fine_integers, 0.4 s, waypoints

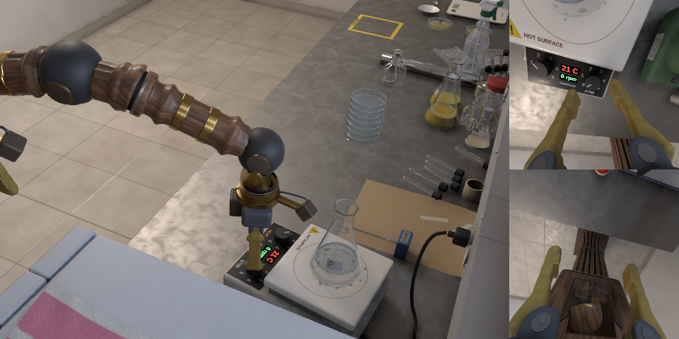R 361 54 1233, 0 0 -100, 0 -100 0, 100. L 622 356 1017, -1 0 -100, 39 -92 0, 50. Camera 893 -273 1716, -32 73 -61, 90 43 4
36086,5361,123285,31378,-9,-12,10000,62187,35585,101699,-30787,-6224,90,4989

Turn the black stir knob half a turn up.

36100,5393,123331,31372,-16,11,10000,62190,35581,99699,-30806,-6212,82,4589
